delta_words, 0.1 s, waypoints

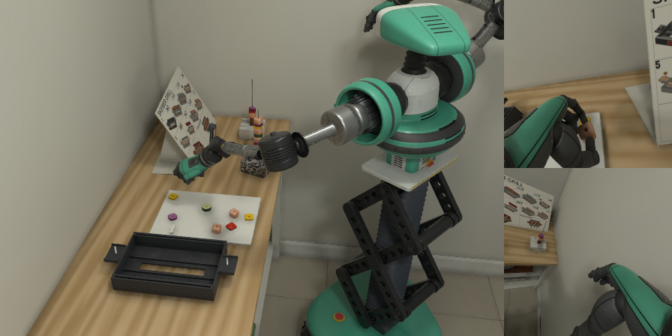R 463 706 1927, 0 100 0, -66 0 75, 96, tips 15 -12 123, 21 106 124, 4 106 125, -13 107 122, -28 104 102. L -225 1096 1565, -8 91 40, 99 1 17, 13, tips 17 -27 107, 18 -66 108, 6 -44 64, -10 -41 57, -22 -41 52. Base. Camera 1182, 0 56 83, 100 1 0

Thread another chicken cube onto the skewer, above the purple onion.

R left 1 down 1 away 1 tipaway 0 L right 30 up 36 away 61 cw 2 close 13t501487494i502514494m500499499r499499499l500500499 B500500500
